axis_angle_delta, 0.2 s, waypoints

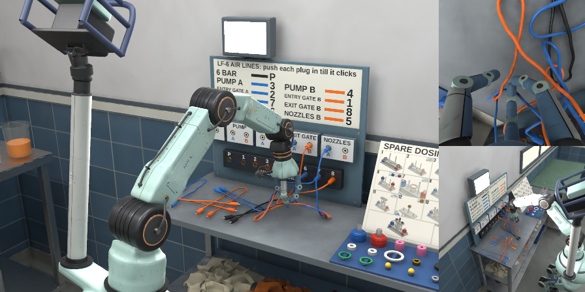R 583 -1 921, 6 -13 -99, 89 46 -1, 16, tips 0 -32 146, 6 4 146, -8 4 147. Base. Camera -728 -995 1677, 67 67 -32, 70 -71 -3

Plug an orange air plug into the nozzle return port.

position: -0.1 0.0 -0.1; rotation: -0.07 -0.99 0.10 0.1; gripper: 1.5; thumb: 0.0 0.0 0.0; index: -0.1 0.0 -0.1; middle: 0.1 0.0 0.0
base: 0.0 0.0 0.0
